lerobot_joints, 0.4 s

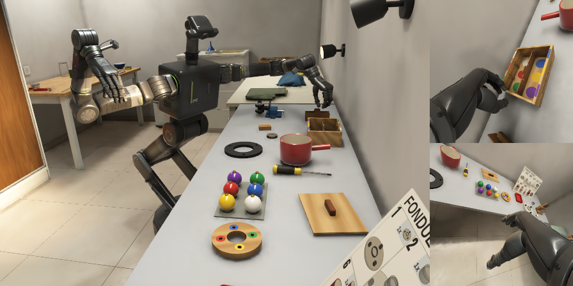R joints 130 108 -55 107 101 -115 2, 224 -535 1082, 0 0 -100, 100 0 0, 96, tips 15 -12 123, 21 106 124, 4 106 125, -13 107 122, -28 104 102. L joints 99 64 -77 99 75 -64 25, 588 323 910, 6 0 -100, -98 20 -6, 16, tips 15 -31 124, 24 -63 125, 6 -62 125, -10 -40 66, -21 -39 59. Torso joints 170. Base. Camera 1262 -1108 1316, -65 67 -35, 73 68 -5
{"right_j1.pos": 129.6, "right_j2.pos": 108.2, "right_j3.pos": -55.2, "right_j4.pos": 107.0, "right_j5.pos": 101.0, "right_j6.pos": -115.0, "right_j7.pos": 1.9, "right_grip.pos": 100, "right_thumb_x.pos": 14.9, "right_thumb_y.pos": -12.0, "right_thumb_z.pos": 123.1, "right_index_x.pos": 21.1, "right_index_y.pos": 105.6, "right_index_z.pos": 124.2, "right_middle_x.pos": 3.9, "right_middle_y.pos": 106.3, "right_middle_z.pos": 125.3, "right_ring_x.pos": -12.5, "right_ring_y.pos": 106.7, "right_ring_z.pos": 121.6, "right_little_x.pos": -28.1, "right_little_y.pos": 104.4, "right_little_z.pos": 102.2, "left_j1.pos": 98.7, "left_j2.pos": 64.3, "left_j3.pos": -77.1, "left_j4.pos": 98.5, "left_j5.pos": 74.5, "left_j6.pos": -64.3, "left_j7.pos": 24.5, "left_grip.pos": 17, "left_thumb_x.pos": 14.8, "left_thumb_y.pos": -31.2, "left_thumb_z.pos": 124.5, "left_index_x.pos": 23.9, "left_index_y.pos": -62.7, "left_index_z.pos": 125.4, "left_middle_x.pos": 6.4, "left_middle_y.pos": -62.5, "left_middle_z.pos": 125.2, "left_ring_x.pos": -10.1, "left_ring_y.pos": -40.0, "left_ring_z.pos": 66.0, "left_little_x.pos": -21.5, "left_little_y.pos": -38.6, "left_little_z.pos": 59.4, "t1.pos": 170.1, "forward.pos": 0.0, "left.pos": 0.0, "turn_left.pos": 0.0}

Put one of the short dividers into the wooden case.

{"right_j1.pos": 129.6, "right_j2.pos": 108.2, "right_j3.pos": -55.1, "right_j4.pos": 107.1, "right_j5.pos": 101.0, "right_j6.pos": -115.0, "right_j7.pos": 1.9, "right_grip.pos": 100, "right_thumb_x.pos": 14.9, "right_thumb_y.pos": -12.0, "right_thumb_z.pos": 123.1, "right_index_x.pos": 21.1, "right_index_y.pos": 105.6, "right_index_z.pos": 124.3, "right_middle_x.pos": 3.9, "right_middle_y.pos": 106.3, "right_middle_z.pos": 125.3, "right_ring_x.pos": -12.6, "right_ring_y.pos": 106.7, "right_ring_z.pos": 121.6, "right_little_x.pos": -28.2, "right_little_y.pos": 104.3, "right_little_z.pos": 102.2, "left_j1.pos": 96.3, "left_j2.pos": 70.6, "left_j3.pos": -73.5, "left_j4.pos": 92.9, "left_j5.pos": 94.2, "left_j6.pos": -63.8, "left_j7.pos": -8.7, "left_grip.pos": 17, "left_thumb_x.pos": 14.6, "left_thumb_y.pos": -31.3, "left_thumb_z.pos": 124.5, "left_index_x.pos": 23.9, "left_index_y.pos": -63.1, "left_index_z.pos": 125.3, "left_middle_x.pos": 6.3, "left_middle_y.pos": -61.9, "left_middle_z.pos": 125.2, "left_ring_x.pos": -10.2, "left_ring_y.pos": -40.3, "left_ring_z.pos": 65.7, "left_little_x.pos": -21.2, "left_little_y.pos": -38.6, "left_little_z.pos": 59.3, "t1.pos": 170.1, "forward.pos": 0.1, "left.pos": -0.2, "turn_left.pos": 0.0}
